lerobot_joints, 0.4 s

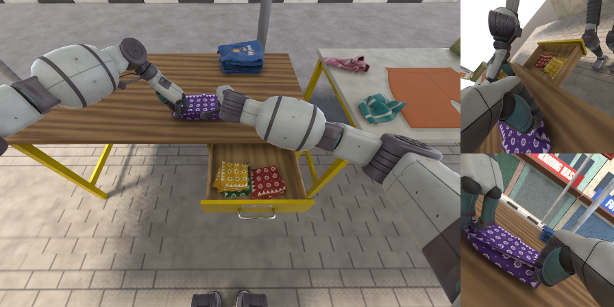R joints 81 29 -75 103 8 -70 70, 801 26 863, 34 2 -94, 94 11 34, 0, tips 19 48 154, 28 63 155, 6 61 153. L joints 94 46 -76 79 107 -71 -86, 780 227 870, 19 1 -98, 31 95 7, 0, tips 17 -48 153, 28 -63 155, 6 -65 155. Torso joints 461. Base. Head 0 56. Camera 197 0 1407, 56 0 -83, 0 -100 0
{"right_j1.pos": 80.9, "right_j2.pos": 29.0, "right_j3.pos": -75.2, "right_j4.pos": 102.5, "right_j5.pos": 8.0, "right_j6.pos": -69.6, "right_j7.pos": 70.4, "right_grip.pos": 0, "right_thumb_x.pos": 19.5, "right_thumb_y.pos": 48.2, "right_thumb_z.pos": 153.8, "right_index_x.pos": 28.0, "right_index_y.pos": 62.6, "right_index_z.pos": 154.8, "right_middle_x.pos": 6.2, "right_middle_y.pos": 60.9, "right_middle_z.pos": 153.3, "left_j1.pos": 93.8, "left_j2.pos": 45.9, "left_j3.pos": -76.1, "left_j4.pos": 79.2, "left_j5.pos": 107.4, "left_j6.pos": -70.8, "left_j7.pos": -86.2, "left_grip.pos": 0, "left_thumb_x.pos": 16.9, "left_thumb_y.pos": -48.5, "left_thumb_z.pos": 153.2, "left_index_x.pos": 28.1, "left_index_y.pos": -62.7, "left_index_z.pos": 154.8, "left_middle_x.pos": 5.8, "left_middle_y.pos": -65.5, "left_middle_z.pos": 155.0, "t1.pos": 460.7, "forward.pos": 0.0, "left.pos": 0.0, "turn_left.pos": 0.0, "pan.pos": 0.0, "tilt.pos": 55.9}

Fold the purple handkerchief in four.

{"right_j1.pos": 78.2, "right_j2.pos": 30.2, "right_j3.pos": -76.5, "right_j4.pos": 105.5, "right_j5.pos": 3.0, "right_j6.pos": -70.1, "right_j7.pos": 73.3, "right_grip.pos": 0, "right_thumb_x.pos": 24.5, "right_thumb_y.pos": 78.6, "right_thumb_z.pos": 141.2, "right_index_x.pos": 28.7, "right_index_y.pos": 42.3, "right_index_z.pos": 146.1, "right_middle_x.pos": 6.8, "right_middle_y.pos": 53.5, "right_middle_z.pos": 149.6, "left_j1.pos": 91.5, "left_j2.pos": 48.0, "left_j3.pos": -76.6, "left_j4.pos": 83.6, "left_j5.pos": 106.0, "left_j6.pos": -69.2, "left_j7.pos": -86.2, "left_grip.pos": 0, "left_thumb_x.pos": 24.8, "left_thumb_y.pos": -77.6, "left_thumb_z.pos": 141.2, "left_index_x.pos": 28.8, "left_index_y.pos": -41.9, "left_index_z.pos": 146.0, "left_middle_x.pos": 6.7, "left_middle_y.pos": -55.4, "left_middle_z.pos": 149.9, "t1.pos": 461.2, "forward.pos": -0.1, "left.pos": 0.0, "turn_left.pos": 0.0, "pan.pos": 0.0, "tilt.pos": 55.9}
